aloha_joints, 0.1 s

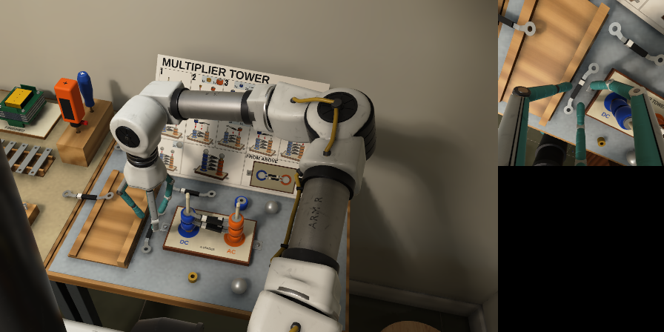R joints 111 12 -110 96 -78 72 -11, 469 84 46, 2 0 -100, -1 -100 0, 38, tips 0 -24 200, 23 12 200, -23 13 200. Torso joints 269. Base. Camera -75 -163 870, 67 5 -74, 17 -98 9
[1.940, 0.214, -1.924, 1.668, -1.362, 1.258, -0.184, 0.22, 0.000, -0.024, 0.200, 0.023, 0.012, 0.200, -0.023, 0.013, 0.200, 0.269, 0.000, 0.000, 0.000]

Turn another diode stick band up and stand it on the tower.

[1.936, 0.224, -1.929, 1.653, -1.357, 1.256, -0.152, 0.26, 0.000, -0.028, 0.200, 0.025, 0.014, 0.200, -0.025, 0.014, 0.200, 0.269, 0.000, 0.000, 0.000]
